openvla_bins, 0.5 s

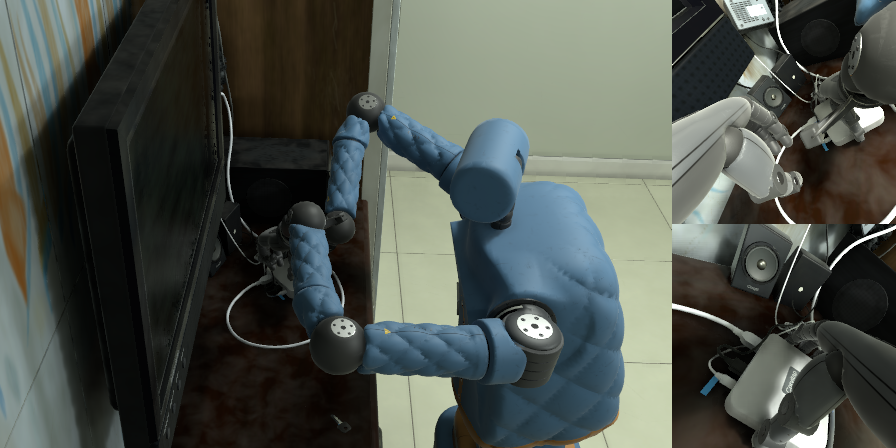R -95 119 1918, -12 82 56, -62 -50 61, 96, tips 17 -12 122, 30 112 119, 6 111 123, -18 111 119. L -110 92 1723, 1 79 61, 65 46 -61, 33, tips 17 -22 123, 26 -71 125, 6 -71 124, -13 -40 67. Camera 1988, 3 -82 -57

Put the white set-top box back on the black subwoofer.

127 76 112 127 135 132 243 128 127 129 128 127 128 128 128 128 128 128 128 128 128 128 128 128 128 88 128 128 128 128 128 128 128 128 128 128 128 128
